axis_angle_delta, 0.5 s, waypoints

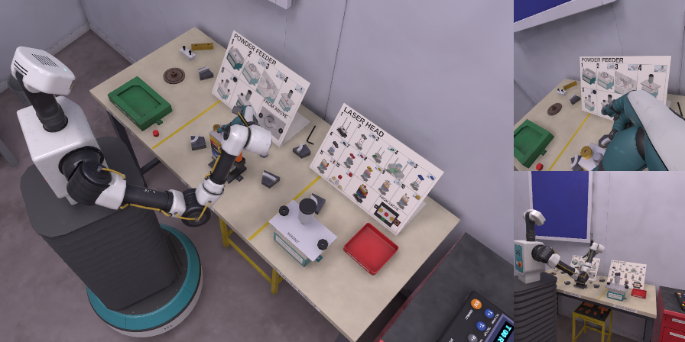R 491 -100 348, -42 68 -59, 86 51 -3, 69, tips 15 -12 123, 15 101 125, 6 43 74, -10 40 66, -21 39 60. Base. Camera 109 -993 1503, 26 48 -84, 88 -48 0

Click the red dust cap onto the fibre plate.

position: 0.0 -0.1 0.0; rotation: 0.11 0.78 -0.62 0.1; gripper: 6.9; thumb: 0.0 0.1 0.0; index: 0.1 0.4 -0.1; middle: 0.0 0.0 0.1; ring: 0.0 0.0 0.0; little: 0.0 0.0 0.0
base: -5.3 10.1 0.1
